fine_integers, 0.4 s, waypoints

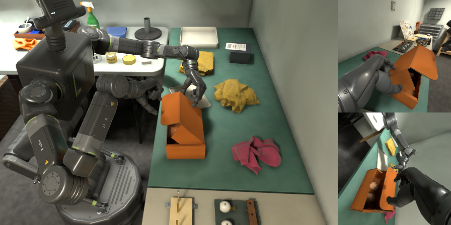R 436 -117 999, 53 6 -85, 9 99 12, 33, tips 15 13 125, 15 80 126, 6 43 74, -10 41 66, -21 39 60. L 537 15 911, -29 -62 -73, -79 59 -18, 33, tips 15 -14 124, 15 -80 126, 6 -43 74, -10 -40 66, -22 -39 59. Base. Camera 606 -821 1609, -13 73 -67, 99 15 -3
43603,-11733,99941,1570,25845,1246,3327,1521,1338,12472,1533,7988,12583,593,4341,7390,-978,4053,6594,-2122,3898,5960,53661,1500,91059,10313,-22669,6348,3322,1527,-1350,12400,1521,-8018,12577,635,-4326,7383,-961,-3982,6584,-2166,-3857,5931,0,0,0

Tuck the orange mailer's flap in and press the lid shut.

44322,-5554,97689,-1115,24882,196,3353,1505,1343,12475,1537,7994,12581,587,4350,7477,-982,4054,6656,-2138,3903,5998,53663,1600,90936,10318,-22664,6321,3194,1533,-1358,12401,1513,-7745,12501,636,-4328,7395,-966,-3982,6599,-2149,-3859,5937,0,10,1
